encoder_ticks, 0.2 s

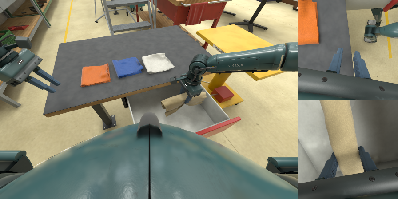R joints 96 39 -120 101 -91 62 -48, 453 -184 753, 1 1 -100, 95 32 2, 46. L joints 105 85 -102 107 -65 83 -69, 383 357 915, 0 -42 -91, -100 -1 0, 26. Torso joints 306. Base. Head 0 54. Camera 102 0 1224, 58 0 -81, 0 -100 0
3135,2493,687,3196,1012,2759,1506,46,3246,3015,887,3261,1310,2997,1264,26,306,0,0,2048,2049,2667

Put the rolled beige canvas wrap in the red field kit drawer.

3105,2481,677,3173,992,2733,1505,37,3245,3016,887,3262,1310,2996,1264,26,306,0,0,2048,2049,2667
